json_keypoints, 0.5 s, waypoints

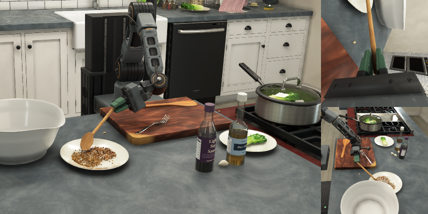R 450 -254 1014, -2 -92 -39, -12 -38 92, 11. Camera 2032 -1020 1638, -81 49 -33, 50 86 5
{"arm": {"points": [451.9, -143.2, 1060.5, 451.4, -247.8, 999.4, 447.7, -259.8, 1028.3]}}

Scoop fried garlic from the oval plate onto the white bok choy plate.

{"arm": {"points": [451.4, -143.2, 1059.2, 450.5, -250.0, 1003.6, 448.0, -257.7, 1022.0]}}
